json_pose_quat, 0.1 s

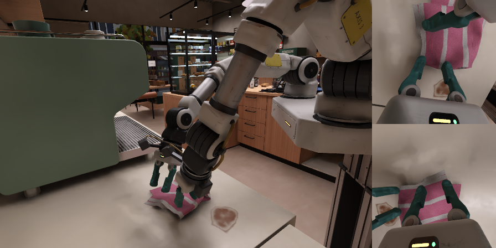R 520 257 54, 23 43 -87, 88 -48 0, 32. L 435 297 51, 30 -26 -92, -65 -76 0, 32. Camera 334 705 364, 22 -94 -28, -98 -21 -5
{"right": {"position": [0.520, 0.257, 0.054], "rotation": [0.131, -0.832, -0.495, -0.216], "gripper": 0.032}, "left": {"position": [0.435, 0.297, 0.051], "rotation": [0.073, 0.918, -0.340, 0.191], "gripper": 0.032}}

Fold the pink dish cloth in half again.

{"right": {"position": [0.525, 0.266, 0.047], "rotation": [0.133, -0.827, -0.499, -0.221]}, "left": {"position": [0.438, 0.301, 0.047], "rotation": [0.073, 0.914, -0.350, 0.192]}}
